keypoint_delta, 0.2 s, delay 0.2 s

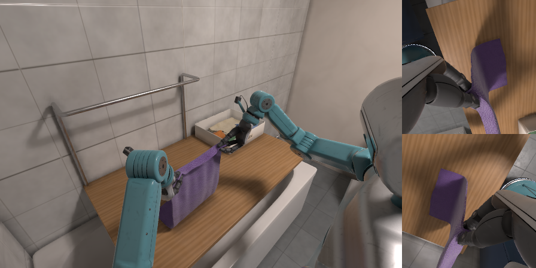R 73 434 629, -87 35 -35, 32 94 12, 0, tips 13 37 126, 21 49 125, 4 50 126. L -81 433 467, 30 34 89, 11 -94 32, 0, tips 14 -42 126, 22 -54 126, 4 -51 127. Base. Camera 762, -1 51 86, 100 1 0

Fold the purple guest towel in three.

R500501501t504519493i499491496m500495498 L500500500500496502499504499t502483494i499511496m501507497 B500500500
